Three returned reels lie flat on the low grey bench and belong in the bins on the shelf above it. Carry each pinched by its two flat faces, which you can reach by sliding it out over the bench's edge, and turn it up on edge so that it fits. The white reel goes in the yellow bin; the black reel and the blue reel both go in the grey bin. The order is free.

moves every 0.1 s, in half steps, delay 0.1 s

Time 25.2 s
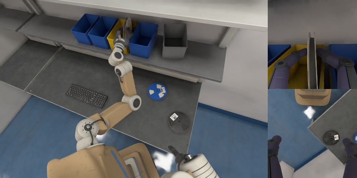C562 R527652240500600500463500593126t500426646i500574647e502585183 L473628424521500598598505479016t500517645i500484646e475673320

hold
L503494495t500500501
L510494492t500500501
L515490486t500505500i500495500
L517488482
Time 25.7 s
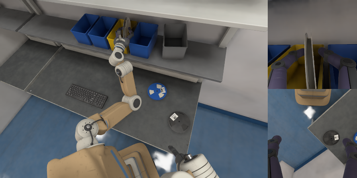C562 R527652240500600500463500593126t500426646i500574647e502585183 L474628423521500598598505479024t500520646i500480646e476673320

L512480475t500504500
L502474464
L492470454
L487468444
L490478434
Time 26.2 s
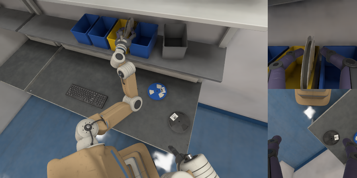C562 R527652240500600500463500593126t500426646i500574647e502585183 L476623415521499598598505479033t500525646i500475646e476672320

L501496424502502501500e515500483
L514518418503504499500e534514450
L524534416505508499500e529536431
L533546420504510500500t500512500i500488500e512560428
L542554425504510500500t500524500i500476500
